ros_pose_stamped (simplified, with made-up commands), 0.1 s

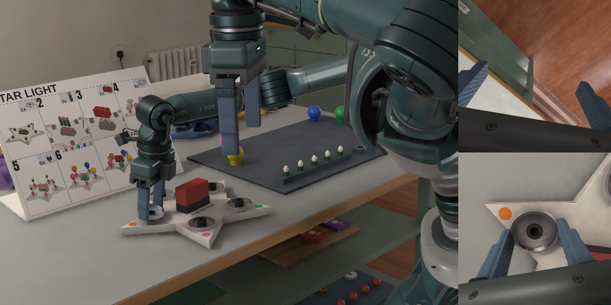R 565 -35 45, 14 -1 -99, -10 -100 -1, 53. L 268 318 329, 0 0 -100, 0 100 0, 110. Base. Camera 71 1070 562, 26 -91 -32, -96 -26 -5
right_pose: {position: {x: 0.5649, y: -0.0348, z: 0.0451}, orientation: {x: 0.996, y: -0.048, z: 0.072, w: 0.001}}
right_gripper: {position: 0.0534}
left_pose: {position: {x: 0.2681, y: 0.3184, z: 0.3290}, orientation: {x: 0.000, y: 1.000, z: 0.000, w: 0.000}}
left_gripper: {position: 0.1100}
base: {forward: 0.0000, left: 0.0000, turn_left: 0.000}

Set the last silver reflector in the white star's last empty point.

right_pose: {position: {x: 0.5654, y: -0.0357, z: 0.0412}, orientation: {x: 0.998, y: -0.048, z: 0.028, w: 0.000}}
right_gripper: {position: 0.0437}
left_pose: {position: {x: 0.2685, y: 0.3183, z: 0.3290}, orientation: {x: 0.000, y: 1.000, z: 0.000, w: 0.000}}
